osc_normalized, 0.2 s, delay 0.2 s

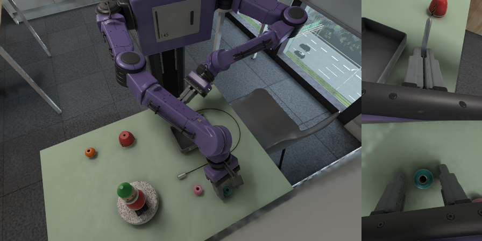R 760 -66 22, 49 12 -86, 25 -97 1, 52. L 421 -99 79, 30 -84 -46, -94 -34 0, 6. Base. Camera 845 -249 672, -50 17 -85, 35 94 -2

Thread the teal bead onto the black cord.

[0.001, 0.001, -0.002, 0.000, 0.000, 0.000, 0.99, 0.000, 0.000, 0.000, 0.000, 0.000, 0.000, 0.99, 0.000, 0.000, 0.000]
